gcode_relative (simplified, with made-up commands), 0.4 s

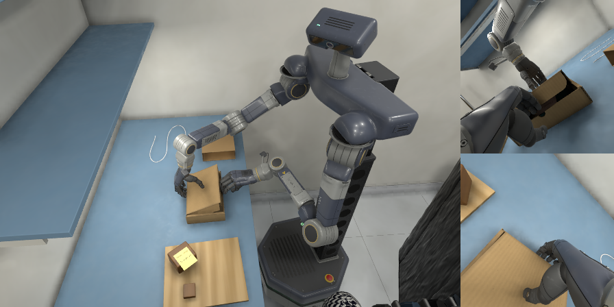R 563 -47 72, -49 7 -87, 86 -12 -50, 74, tips 16 6 124, 21 95 125, 3 95 125, -13 93 121, -27 90 109. L 418 -28 61, 53 -7 -84, -84 11 -53, 33, tips 15 -23 124, 21 -71 125, 4 -70 126, -12 -71 122, -27 -73 109. Base. Camera 576 809 1026, -15 -73 -67, -97 23 -3

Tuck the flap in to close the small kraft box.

T1 G91 G1 X8.3 Y-3.0 Z-4.3 A-0.8 B-5.9 C-0.7 S58.3
T2 G91 G1 X6.8 Y-0.4 Z-3.8 A0.2 B0.2 C-0.7 S38.6
